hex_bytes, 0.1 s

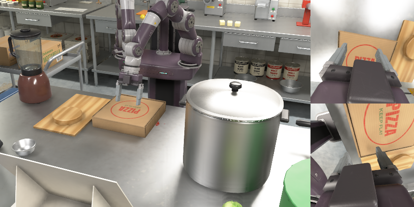R -125 673 1596, -3 100 -8, -36 -8 -93, 80. L -114 675 1373, -12 95 -29, -93 -1 36, 89. Base. Camera 1681, 0 45 89, 100 -1 0

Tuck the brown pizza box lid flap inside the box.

7AB80879C80080080000076E73B761800800800006800800800
